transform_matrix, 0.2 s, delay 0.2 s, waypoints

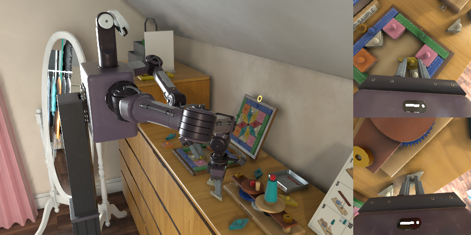R 391 -300 1056, 0 0 -100, -61 -79 0, 13. L 441 -15 1068, 32 -43 -85, -81 -59 0, 28. Base. Camera -130 -1228 1759, 33 88 -35, 93 -36 -2
right matrix: 0.790 -0.613 -0.002 0.391 -0.613 -0.790 -0.004 -0.300 0.001 0.005 -1.000 1.056; gripper: 0.013
left matrix: 0.498 -0.808 0.316 0.441 -0.686 -0.590 -0.427 -0.015 0.531 -0.004 -0.847 1.068; gripper: 0.028
base: 0.000 0.000 0.000

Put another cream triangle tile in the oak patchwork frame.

right matrix: 0.796 -0.605 0.002 0.395 -0.605 -0.796 0.003 -0.293 0.000 -0.003 -1.000 1.081; gripper: 0.000
left matrix: 0.492 -0.813 0.311 0.439 -0.694 -0.582 -0.424 -0.008 0.526 -0.007 -0.850 1.081
